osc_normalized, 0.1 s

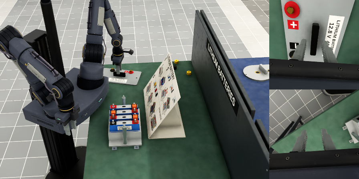R 304 -339 1096, 0 0 -100, -4 100 0, 33. L 96 408 901, 0 0 -100, 26 -96 0, 36. Base. Camera 1061 -1100 2071, -40 70 -60, 88 47 -3

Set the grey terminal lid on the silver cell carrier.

[0.000, 0.000, 0.000, 0.000, 0.000, 0.000, 0.39, 0.000, 0.002, -0.016, 0.000, 0.000, 0.000, 0.34, 0.000, 0.000, 0.000]
